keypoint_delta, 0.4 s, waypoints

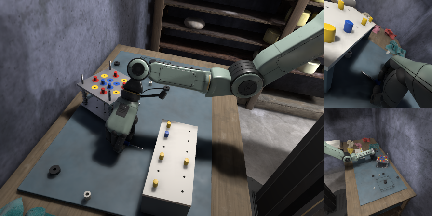R -57 603 482, 0 100 0, -37 0 -93, 12, tips 22 34 129, 24 78 130, 8 52 89, -13 48 80. Base. Camera 1493, 8 66 75, 99 -12 0

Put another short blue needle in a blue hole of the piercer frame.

R500500500497500492503500508t500505500i501492500m500500500r500500500 B500500500
